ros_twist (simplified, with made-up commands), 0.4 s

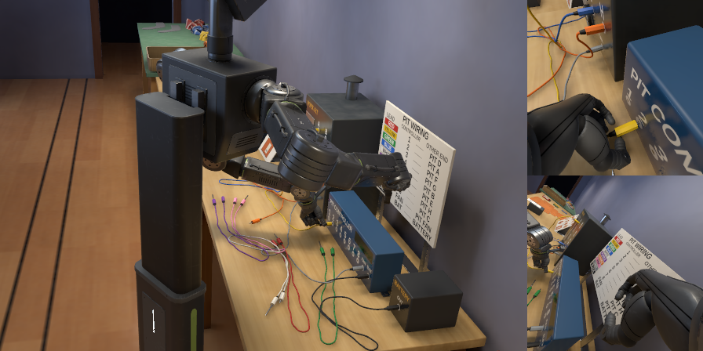R 301 -402 345, 31 15 -94, 85 40 34, 13, tips 14 21 91, 14 58 92, 6 37 62, -8 34 56, -18 33 50. L 470 -64 35, 23 -57 -79, -44 -78 44, 13, tips 15 -21 91, 14 -58 92, 5 -36 62, -8 -34 56, -18 -33 50. Base. Camera -869 -1113 994, 64 64 -42, 73 -69 5

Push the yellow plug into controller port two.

right_twist: {linear: {x: 0.000, y: 0.000, z: 0.000}, angular: {x: 0.00, y: 0.00, z: 0.00}}
right_gripper: {position: 0.013}
right_thumb: {thumb_x: 0.000, thumb_y: 0.000, thumb_z: 0.000}
right_index: {index_x: 0.000, index_y: 0.000, index_z: 0.000}
right_middle: {middle_x: 0.000, middle_y: 0.000, middle_z: 0.000}
right_ring: {ring_x: 0.000, ring_y: 0.000, ring_z: 0.000}
right_little: {little_x: 0.000, little_y: 0.000, little_z: 0.000}
left_twist: {linear: {x: -0.031, y: 0.022, z: 0.005}, angular: {x: 0.00, y: 0.00, z: 0.00}}
left_gripper: {position: 0.013}
left_thumb: {thumb_x: 0.000, thumb_y: 0.000, thumb_z: 0.000}
left_index: {index_x: 0.000, index_y: 0.000, index_z: 0.000}
left_middle: {middle_x: 0.000, middle_y: 0.000, middle_z: 0.000}
left_ring: {ring_x: 0.000, ring_y: 0.000, ring_z: 0.000}
left_little: {little_x: 0.000, little_y: 0.000, little_z: 0.000}
cmd_vel: {linear: {x: 0.000, y: 0.000}, angular: {z: 0.000}}
